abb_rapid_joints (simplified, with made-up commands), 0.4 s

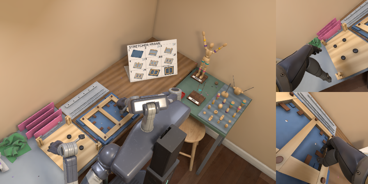R joints 75 67 -103 131 30 -81 56, 393 -234 24, -1 -13 -99, 100 0 -1, 13, tips 16 27 125, 15 67 126, 6 43 69, -10 42 63, -22 40 57. L joints -100 -66 140 129 76 -112 27, 348 321 203, 0 0 -100, -100 0 0, 96, tips 15 12 123, 21 -106 124, 4 -106 125, -13 -107 122, -28 -104 102. Torso joints 500. Base. Camera -335 659 1571, 37 -54 -76, -76 -64 9
T_ROB_R: MoveAbsJ [75.1,66.6,-103.1,130.7,29.7,-80.7,55.5], v10, fine, tool0;
T_ROB_R: g_MoveTo 12.6;
T_ROB_R: Set_thumb [15.5,27.4,124.6];
T_ROB_R: Set_index [15.1,66.5,125.8];
T_ROB_R: Set_middle [6.4,43.5,69.4];
T_ROB_R: Set_ring [-10.3,41.6,62.7];
T_ROB_R: Set_little [-22.0,39.9,56.7];
T_ROB_L: MoveAbsJ [-99.5,-66.3,139.8,128.9,75.8,-111.8,26.7], v10, fine, tool0;
T_ROB_L: g_MoveTo 96.0;
T_ROB_L: Set_thumb [15.0,12.0,123.1];
T_ROB_L: Set_index [21.1,-105.7,124.2];
T_ROB_L: Set_middle [4.0,-106.2,125.3];
T_ROB_L: Set_ring [-12.5,-106.9,121.5];
T_ROB_L: Set_little [-28.1,-104.4,102.2];
Set_torso [500.3];
Set_base [0.0,0.0,0.0];

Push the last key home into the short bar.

T_ROB_R: MoveAbsJ [64.2,69.6,-93.0,127.9,43.4,-91.5,56.6], v150, fine, tool0;
T_ROB_R: g_MoveTo 12.5;
T_ROB_R: Set_thumb [15.7,27.2,124.7];
T_ROB_R: Set_index [14.9,66.3,125.8];
T_ROB_R: Set_middle [6.4,43.5,72.2];
T_ROB_R: Set_ring [-10.3,41.6,64.7];
T_ROB_R: Set_little [-21.0,39.8,59.1];
T_ROB_L: MoveAbsJ [-99.5,-66.3,139.7,128.9,75.7,-111.8,26.6], v10, fine, tool0;
